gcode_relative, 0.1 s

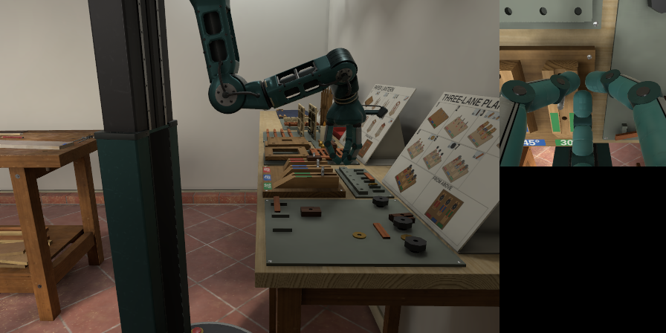R 406 90 97, 0 0 -100, -34 -94 0, 8, tips 0 -12 153, 10 6 153, -11 6 153. Base. Camera 356 -823 321, -21 94 -26, 98 21 -1

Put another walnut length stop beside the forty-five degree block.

G91 G1 X-6.0 Y-13.0 Z-3.6 A0.0 B0.0 C0.0 S38.8
M100 (thumb) 0.0 -5.3 0.8
M100 (index) 4.9 3.1 0.6
M100 (middle) -4.8 3.0 0.7
